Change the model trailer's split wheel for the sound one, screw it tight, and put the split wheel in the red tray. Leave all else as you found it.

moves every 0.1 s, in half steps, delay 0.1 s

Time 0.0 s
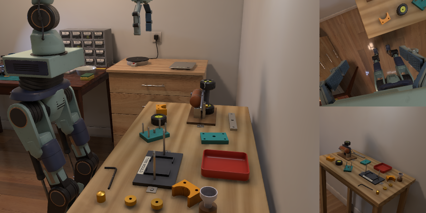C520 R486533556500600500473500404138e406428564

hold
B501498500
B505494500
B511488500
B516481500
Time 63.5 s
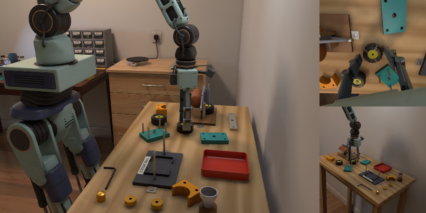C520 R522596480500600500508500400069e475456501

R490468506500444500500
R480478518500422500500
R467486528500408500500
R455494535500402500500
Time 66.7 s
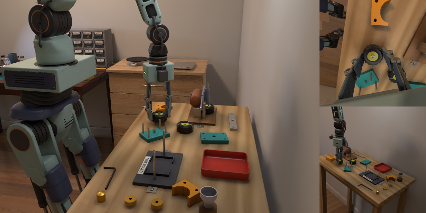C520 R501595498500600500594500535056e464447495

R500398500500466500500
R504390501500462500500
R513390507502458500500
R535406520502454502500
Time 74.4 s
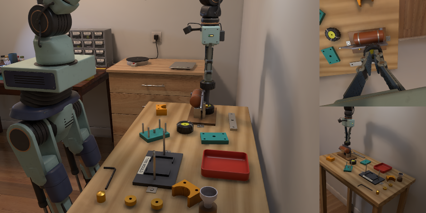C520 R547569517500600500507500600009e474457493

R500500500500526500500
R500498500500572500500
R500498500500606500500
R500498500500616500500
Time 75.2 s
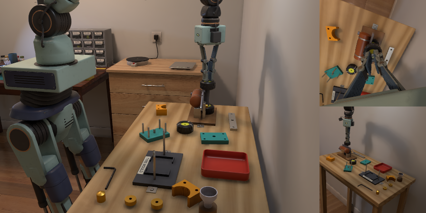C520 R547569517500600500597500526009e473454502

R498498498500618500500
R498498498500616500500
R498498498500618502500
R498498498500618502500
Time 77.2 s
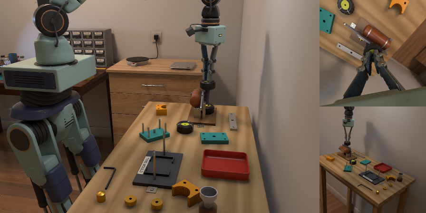C520 R547568517500600501448499585008e472457539

R498498498498590502505
R498498498498544500500
hold
hold
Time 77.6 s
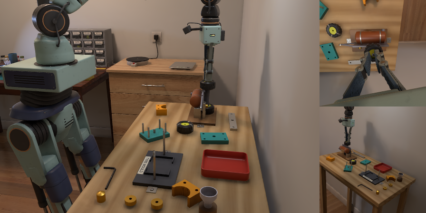C520 R547568517500600500498500600013e472459544

R500502500500472502504
R500500500500426500500
R500498500500392500500
R500500500500384500500
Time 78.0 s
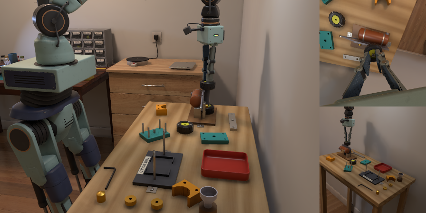C520 R547568517500600500461500592017e472458542

R502500502500384500500
R500500500500382500500
R500498500502380500500e499490469
R500500500502382500500
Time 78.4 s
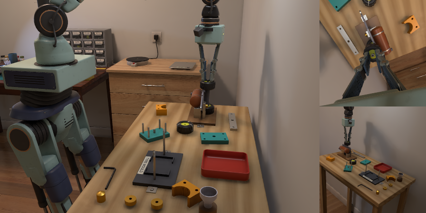C520 R547568517500600500404500527017e472455534

R502500502500382500500
R500500500500382500500
R500500500500384500500
R500500500502384500500
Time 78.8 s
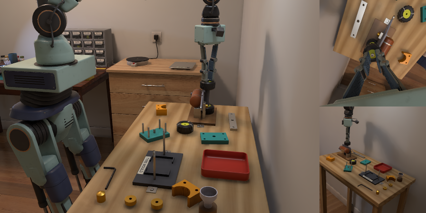C520 R547568517500600500418500443017e472453527

R500500500502380500500
R500500500500380500500
R500500500500384500500
R500500500500384500500
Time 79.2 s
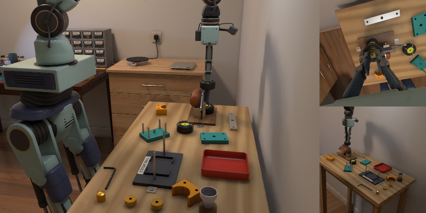C520 R547568517500600500495500400017e472452519

R500500500500382500500
R500500502500382500500
R500500500502382500500
R500500500502380500500
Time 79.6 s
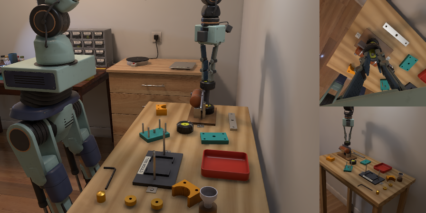C520 R547568517500600500575500434017e472452512

R500500500500382498500
R500500500500384498500
R500500500500382500500
R500500500500382500500
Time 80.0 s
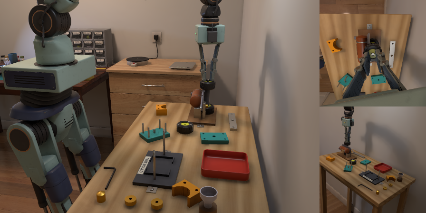C520 R547568517500600500599500517017e473453504

R500500500500382500500
R500500500500382500500
R500502500500384500496e504510472
R500506500500380500500
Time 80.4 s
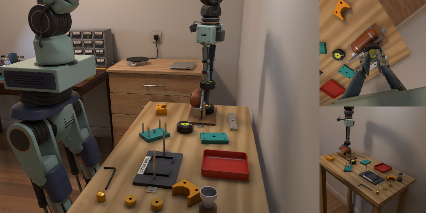C520 R547568517500600500549500587017e473456497

R500504500500408498500
R500502500500454500500
hold
hold
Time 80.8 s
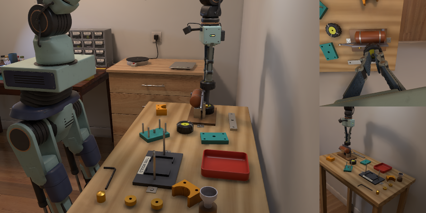C520 R547569517500600500497500600013e474458492

hold
hold
R500502500500502500493
R500502500502500500493
R500502500500500500495
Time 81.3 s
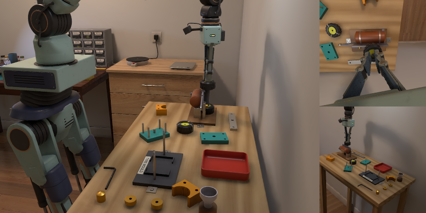C520 R547569517500600500497500600010e474458492

hold
R500502500500528500500
R500500500500574500500
R500500500500608500496
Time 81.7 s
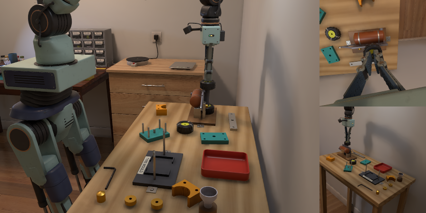C520 R547569517500600500513500599008e474457492

R500500500500620500500
R500500500500618500500
R500500500500618502508
R500500500500620502500
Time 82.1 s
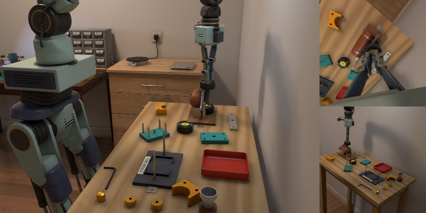C520 R547569517500600500584499554008e473455499

R500500500500620502500
R498500500500618500500
R498500500498616500500
R498500500498618502500
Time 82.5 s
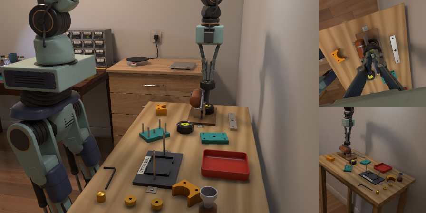C520 R547568517501600501594500467008e473453507

R498500500500620502500
R498500498500616502500
R498500500500618502500
R498500500500616500500
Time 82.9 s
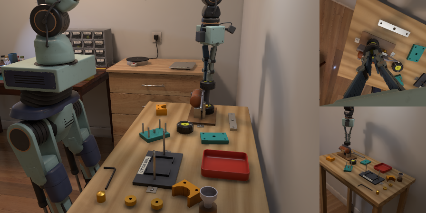C520 R547568517500600500533500406008e473452514

R498500500500620500500
R498500500500618502500
R498500500500618502500
R498500500498618502500
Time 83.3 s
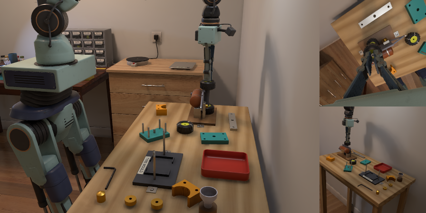C520 R547568517500600501446501416008e472452521

R498500500498616502500
R498500500500620500500
R498500500500618500500e499510541
R498500500500616502500
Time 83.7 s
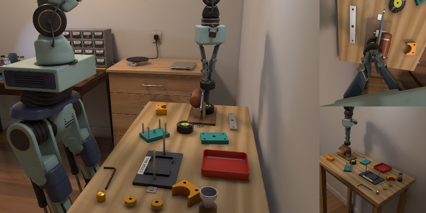C520 R547568517501600501401501489008e472454529

R498500500498620502500
R498500498498618502500
R498500498498618500500
R498500498498618500500
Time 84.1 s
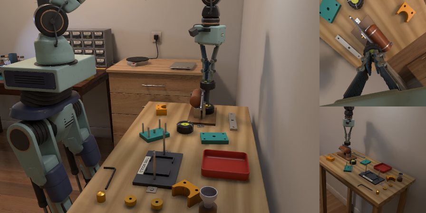C520 R547568517500600501430500571008e472456537

R498500498500618502500
R498500498500590502510
R498500498498544500505
R498500500498512500500
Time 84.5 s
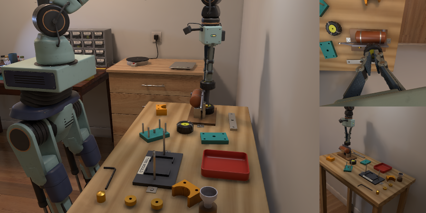C520 R547568517500600500496500600015e473460544

hold
R502500500500472500504
R502498500500424500500
R500498500500392500500
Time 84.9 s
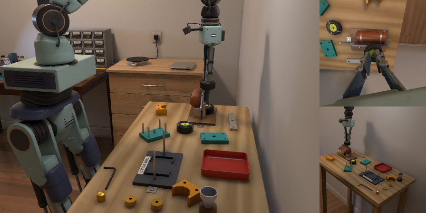C520 R547568517500600500481500598018e472459544

R500500500500384500500
R500500500500382500500
R500500500500380500500
R500500500502380500500
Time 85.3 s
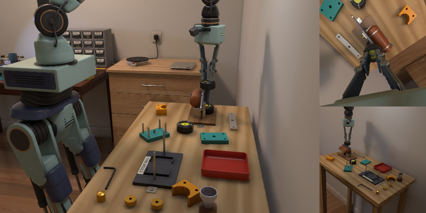C520 R547568517500600500412500548017e472456536

R500500500502384500500
R502500500500384500500
R500500502500382500500
R500500500500382500500e500494473
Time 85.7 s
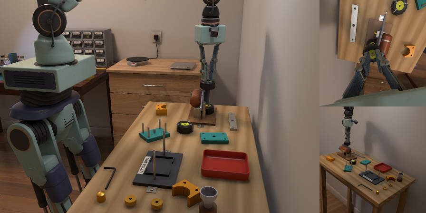C520 R547568517500600500407500462017e472454528

R500500500500380500500
R500500500500380500500
R500498500502384500500
R500498500502384500500
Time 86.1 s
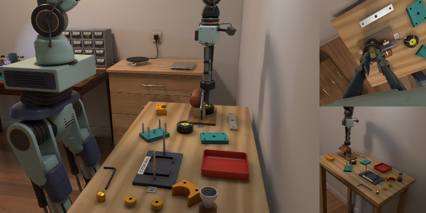C520 R547568517500600500473500404017e472452522

R500500500500384500500
R500502500500382500500
R500502500500382500500
R500500500500380500500
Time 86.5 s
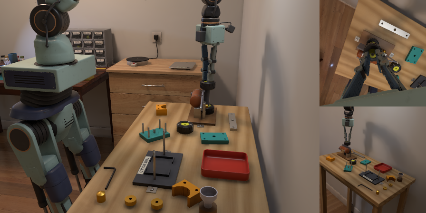C520 R547568517500600500558500418017e473452514

R500500500500382500500
R500500500502382500500
R500500500502382500500
R500500500500380498500
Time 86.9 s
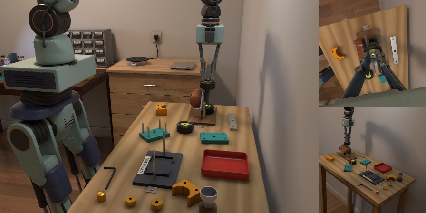C520 R547568517500600500600500494017e473453506

R500500500500382498500
R500500500500382500500
R500500500500384500500
R500502500500382500496
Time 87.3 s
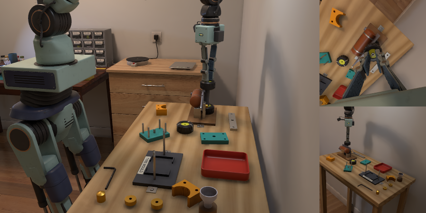C520 R547568517500600500566500575017e473455499

R500504500500382500500
R502504500500410498500
R500504500500456500500
hold
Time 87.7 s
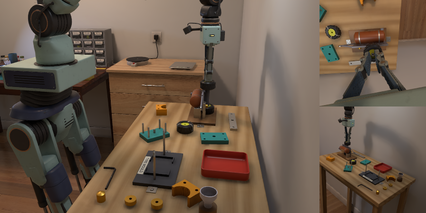C520 R547569517500600500498500600013e474458492

hold
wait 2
R500502500500502500493
R500502500500502500493
R500502500500502500497
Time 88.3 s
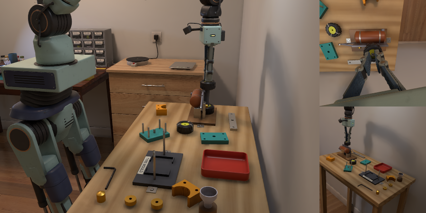C520 R547569517500600500497500600011e474458491

hold
R500502500500528500500e497494514
R498500500500574500500
R498500500500608500500
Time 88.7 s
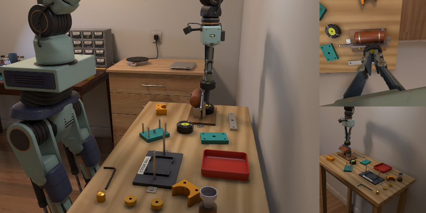C520 R547569517500600500505500600008e474458492

R498500500500618500500
R498500500500616502500
R498500500500616502500
R498500500500620500500
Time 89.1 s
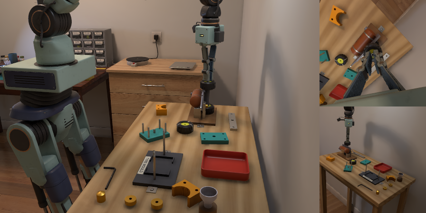C520 R547569517500600500578500562008e473455500

R498500500500618500500
R498502500500620502500
R498502500500618502500
R498502500500618502500
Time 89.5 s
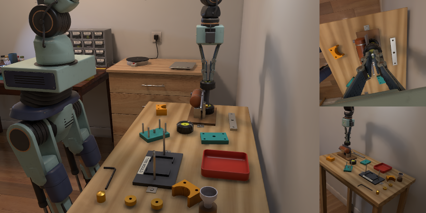C520 R547569517500600500597500477008e473453507

R498502500500616502500
R498502500500616502500
R498502500500618502500
R498502500500618502500
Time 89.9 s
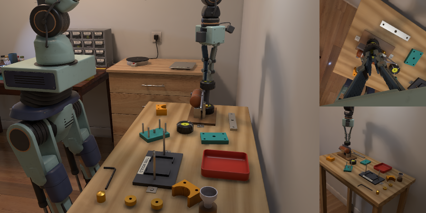C520 R547568517500600500543500410008e472452514

R498502500500620502500
R498502500498618502500
R498502498498618502500
R498502498500618500500
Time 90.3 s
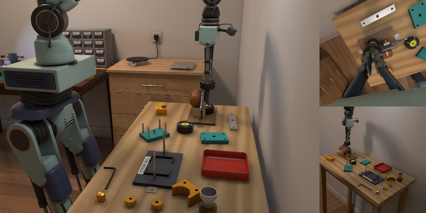C520 R547568517500600500456500410008e472453522

R498502498500618500500e499506541
R498502498500618502500
R498502498498618502500
R498502498498618502500
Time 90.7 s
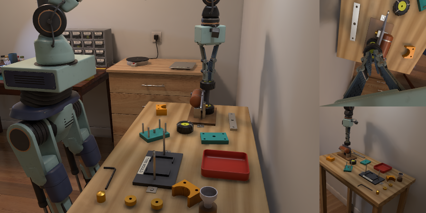C520 R547568518500600501402500479008e472454530

R498502498500618500500
R497502497500618500500
R497502497498616502500
R497502497498616502500
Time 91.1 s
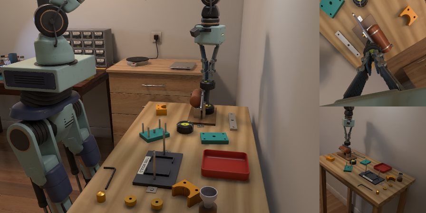C520 R547568518501600501423500563008e472456537

R498500498500618502500
R498500498500590502505
R498500498498542502500
hold
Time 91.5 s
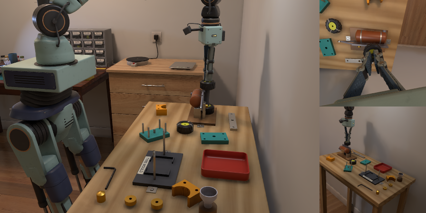C520 R547568518500600501493499600009e473460544

R500502500500500500500
R500500500500474500503
R500498500500430500500
R500498500500400500500
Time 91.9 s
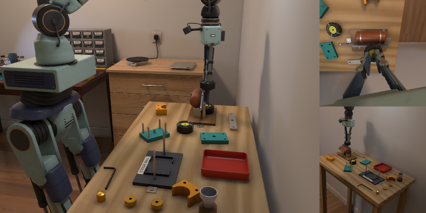C520 R547568517500600500490500599017e472459544

R500498500500390500500
R500500500500388500500
R500500500500390500500
R502500500500390500500
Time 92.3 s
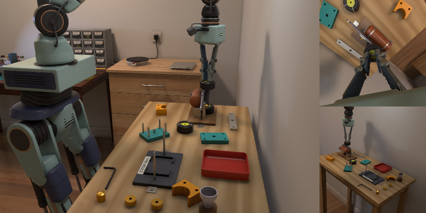C520 R547568517500600500422500562017e472456537

R500500500502392500500
R500500500502392500500
R500500500500388500500e499494475
R500500502500390500500
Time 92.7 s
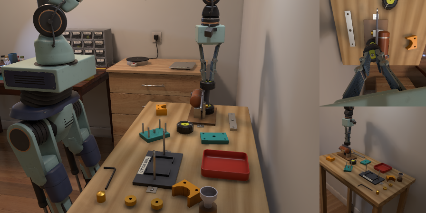C520 R547568517500600500401500484017e472454529

R500500502500390500500
R500500498500392500500
R500500500500388500500
R500500500502392500500
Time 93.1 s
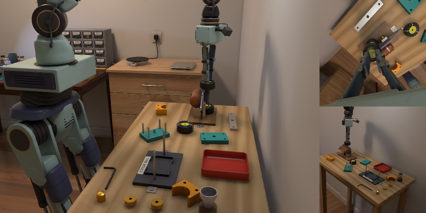C520 R547568517500600500446500416017e472453523

R500500500502390500500
R500500500500388500500
R500500500500388500500
R500502500500390500497
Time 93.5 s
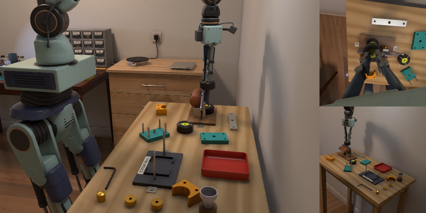C520 R547568517500600500526500403017e472452516

R500504500500390500500
R500504500500416500500
R500504500500460500500
hold
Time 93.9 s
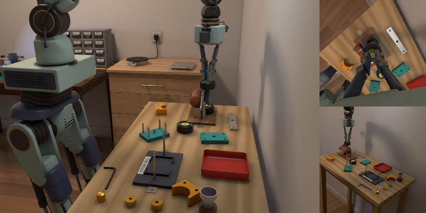C520 R547568517500600500586500448014e473453510

hold
hold
hold
R500504500500502500493
R500504500500502500493
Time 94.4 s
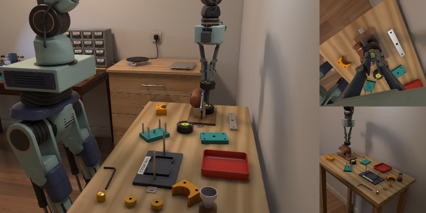C520 R547568517500600500588500453013e473453509

R500502500500502500497
hold
R500502500500526500500
R500502500500568500500
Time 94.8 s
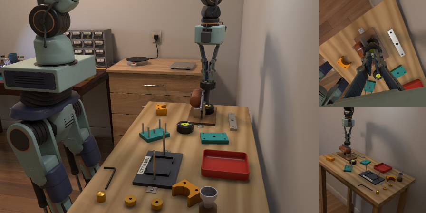C520 R547568517500600500587500451008e473453509

R500502500500598500500
R500502500500608500500
R500502500500608500500
R500502500500608500500
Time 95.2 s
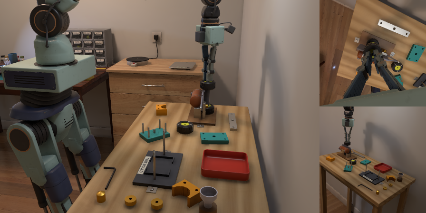C520 R547568517500600500533500406008e472452514

R500502500500606500500
R500502500500608502500
R500502498500608502500
R500502498500608500500
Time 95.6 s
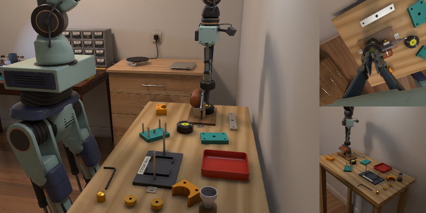C520 R547568518500600500455500411008e472453521

R498502498500608500500e500506539
R498502498500606500500
R498502498498606502500
R498502498498606502500
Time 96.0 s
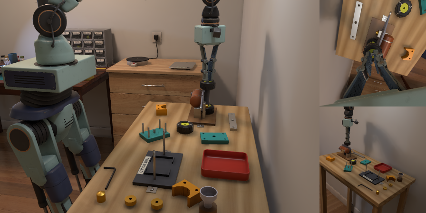C520 R547568518501600501404501471008e472454529

R498502498498606502500
R498502498500608500500
R497502497500608500500
R497502497500606502500
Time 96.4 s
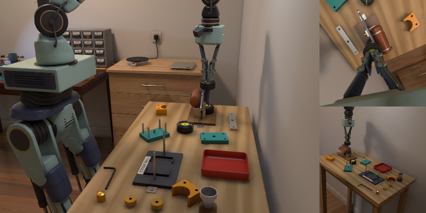C520 R547568518501600501413500550008e472456535

R497502497498608502500
R497500497498606502500
R497500497500582502505
R497500497500540502500
